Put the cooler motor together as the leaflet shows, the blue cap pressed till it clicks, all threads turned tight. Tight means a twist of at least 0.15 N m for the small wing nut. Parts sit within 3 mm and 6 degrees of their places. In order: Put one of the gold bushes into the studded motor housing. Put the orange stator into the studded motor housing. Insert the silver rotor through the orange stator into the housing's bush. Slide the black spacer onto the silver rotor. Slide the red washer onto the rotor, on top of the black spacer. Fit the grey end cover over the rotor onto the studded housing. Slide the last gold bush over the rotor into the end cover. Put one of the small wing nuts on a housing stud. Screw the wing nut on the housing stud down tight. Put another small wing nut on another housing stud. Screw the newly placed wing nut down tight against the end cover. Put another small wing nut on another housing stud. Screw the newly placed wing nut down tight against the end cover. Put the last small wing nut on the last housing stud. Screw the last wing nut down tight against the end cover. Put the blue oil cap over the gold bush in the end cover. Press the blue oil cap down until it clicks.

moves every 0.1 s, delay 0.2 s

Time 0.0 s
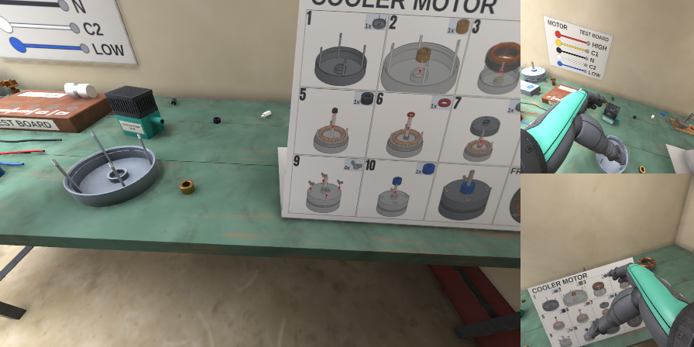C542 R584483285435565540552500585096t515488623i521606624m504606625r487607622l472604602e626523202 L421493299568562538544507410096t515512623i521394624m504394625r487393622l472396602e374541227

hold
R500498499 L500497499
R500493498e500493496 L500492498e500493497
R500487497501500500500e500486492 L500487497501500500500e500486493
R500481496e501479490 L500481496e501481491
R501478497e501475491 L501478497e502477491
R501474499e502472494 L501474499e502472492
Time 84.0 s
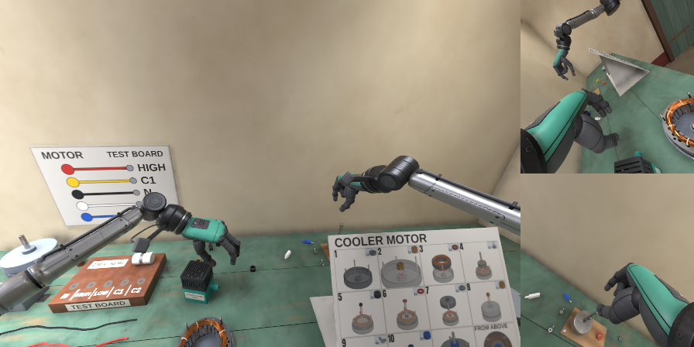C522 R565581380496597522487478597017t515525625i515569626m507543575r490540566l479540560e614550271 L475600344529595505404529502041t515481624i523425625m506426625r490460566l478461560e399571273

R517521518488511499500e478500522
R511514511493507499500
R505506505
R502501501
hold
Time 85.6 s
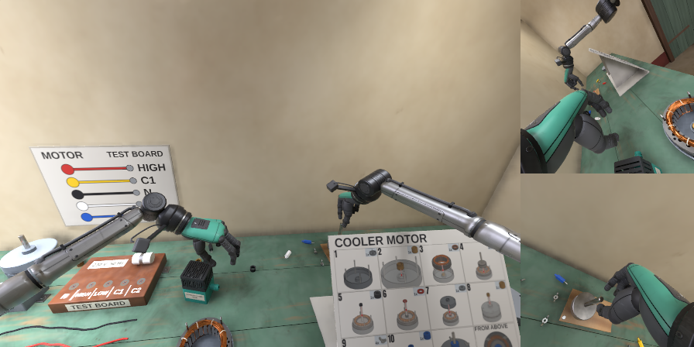C522 R574603387500600500509500600017t515525625i515569626m507543575r490540566l479540560e602554283 L475600344529595505404529502041t515481624i523425625m506426625r490460566l478461560e399571273

R500508500
R500504500
R500501500
hold
hold
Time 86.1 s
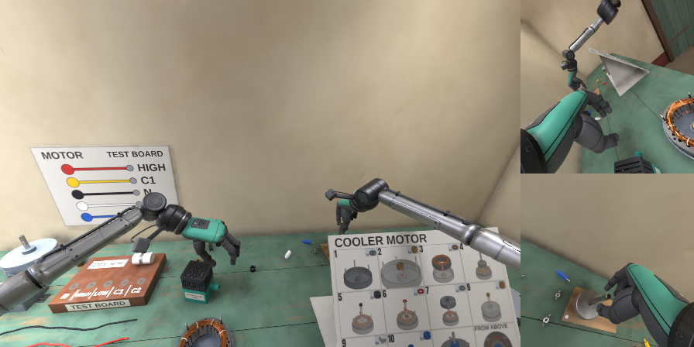C522 R573609387500600500509500600017t515525625i515569626m507543575r490540566l479540560e602557283 L475600344529595505404529502041t515481624i523425625m506426625r490460566l478461560e399571273

hold
hold
hold
R500499499
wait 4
R499499499
hold
hold
hold
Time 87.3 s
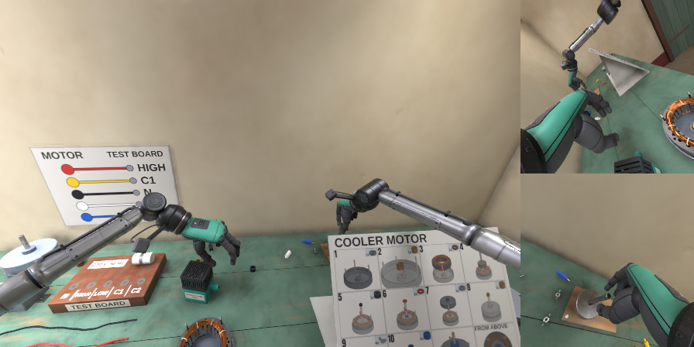C522 R573609387500600500509500600017t515525625i515569626m507543575r490540566l479540560e602557283 L475600344529595505404529502041t515481624i523425625m506426625r490460566l478461560e399571273

Rt500507500i500493500
hold
Rt500507500i501493500
Rt500506500i501493500
Rt500505500i501493500
Rt500505500i501493500
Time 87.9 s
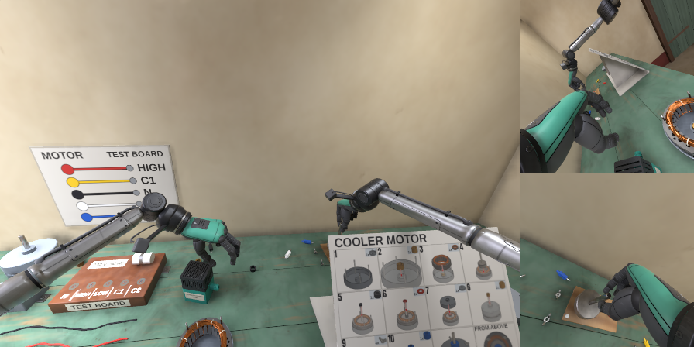C522 R573609387500600500509500600006t515532625i516562626m507543575r490540566l479540560e602557283 L475600344529595505404529502041t515481624i523425625m506426625r490460566l478461560e399571273

Rt500502499
Rt501513496i502487495m500500498r500500499l500500499
Rt502524491i504477489m500500497r500500497l500500497
Rt504531486i506470484m500500497l501500497
Ri506471485m500500497r500500497
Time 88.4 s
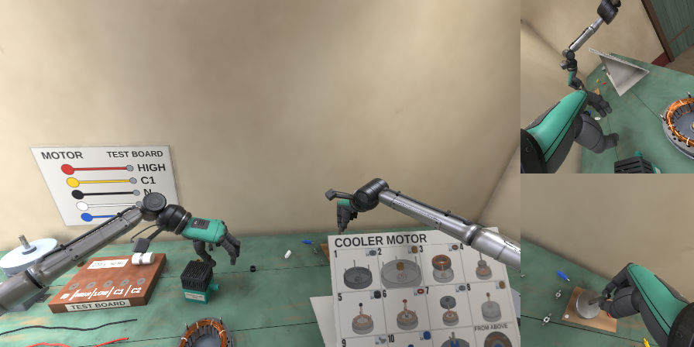C522 R573609387500600500509500600000t515535625i516556626m507543574r490540565l478540559e602557283 L475600344529595505404529502041t515481624i523425625m506426625r490460566l478461560e399571273

Rt503524491i504477490m500500497r500500497l501501498
Rt502515495i503485495m500500497l501500498
Rm500500497r500500497l500500498
Rm500500497l500500498
Rm500500497r500501497l500500498
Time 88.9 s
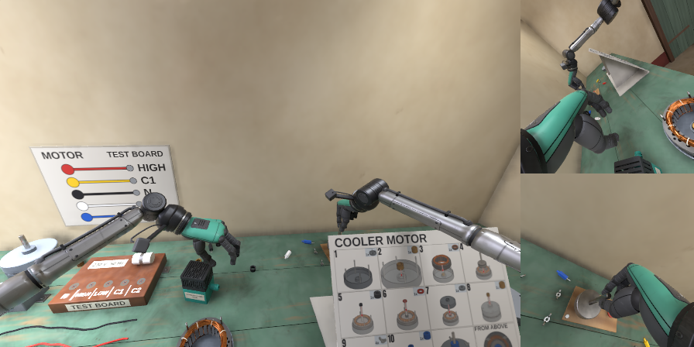C522 R573609387500600500509500600000t515536625i517556626m507544569r490540561l479540555e602557283 L475600344529595505404529502041t515481624i523425625m506426625r490460566l478461560e399571273

R500499500
R500498500m500500497r500501498l500501498
R500497500
R500495500
R500494500t502518493i501482492m500501499r500501499l500501499
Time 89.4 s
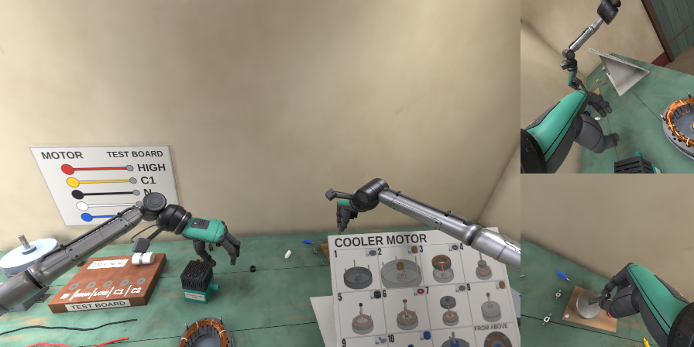C522 R573609387500600500509500600000t515535625i518556626m507544564r490541557l478541552e602557282 L475600344529595505404529502041t515481624i523425625m506426625r490460566l478461560e399571273

R500493500500500500500t503521492i502479490
R499492500t504524490i505476489r499501499
R499491499t503527489i505474488r499502499
Rt504530487i505472486
Rt503531486i506471485r500501500
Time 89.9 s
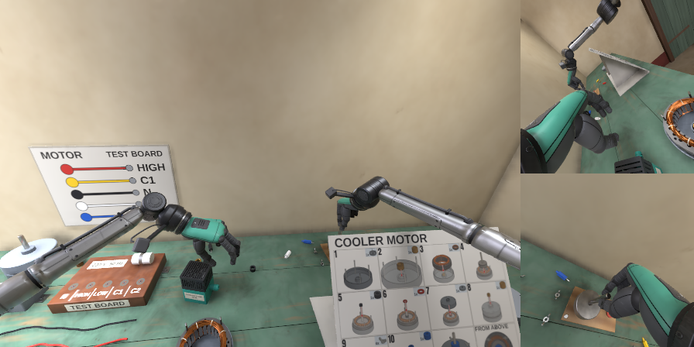C522 R573608387500600500509500600000t516535625i516556626m507545563r490542556l478542551e602556282 L475600344529595505404529502041t515481624i523425625m506426625r490460566l478461560e399571272

R499493499
hold
hold
hold
hold
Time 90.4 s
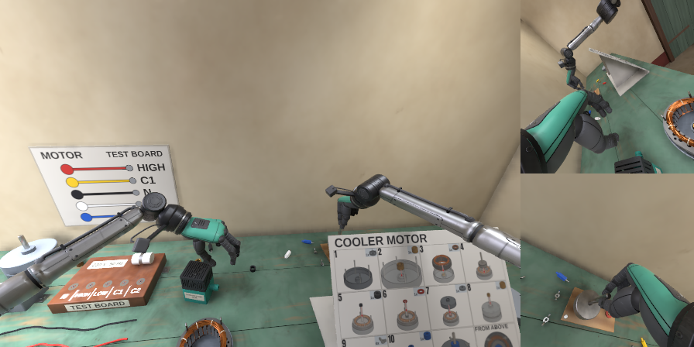C522 R573606387500600500509500600000t516536625i516556626m507545563r490543556l478542551e602556282 L475600344529595505404529502041t515481624i523425625m506426625r490460566l478461560e399571272

hold
hold
R499496498
hold
hold
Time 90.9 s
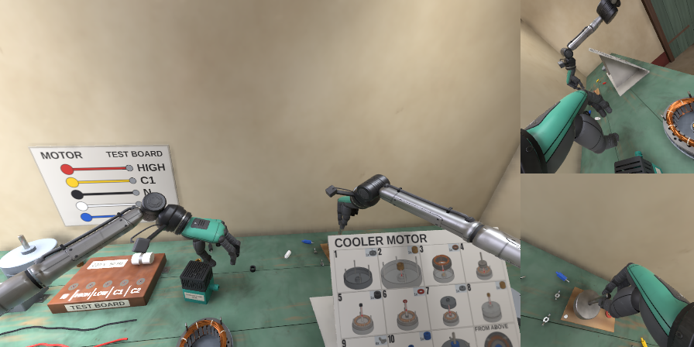C522 R573606387500600500509500600000t516536625i516556626m507545563r490543556l478542551e602556282 L475600344529595505404529502041t515481624i523425625m506426625r490460566l478461560e399571272

hold
L497493499500497499500
R500494499 L495484498501494498500
R500491499 L491472497502488497500
R499487499 L487462497502483495500
R499482498 L484455496502480494500
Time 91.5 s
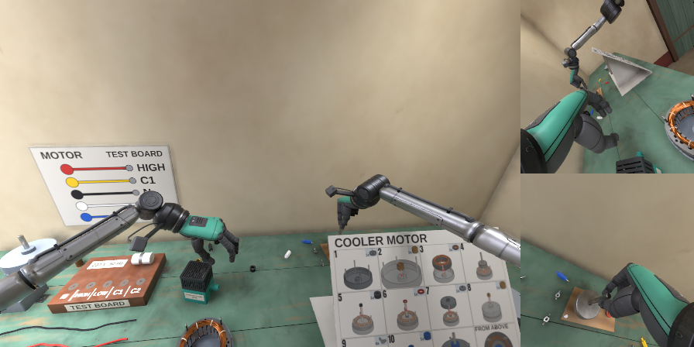C522 R573606386500600500509500600000t516536625i516556626m507545563r490543556l478542551e602556282 L474597343530595506405531498041t515481624i523425625m506426625r490460566l478461560e397570271

R498477498500499500500e501490501 L484452496503479493500e475482477
R496471496500498500500e502488500 L485451497503479493500
R494466494500497500500e502489500 L485451497502479494500
R491462492500495500500e502487500 L485451496502479494500
R489459491500493500500 L485451496503479493500
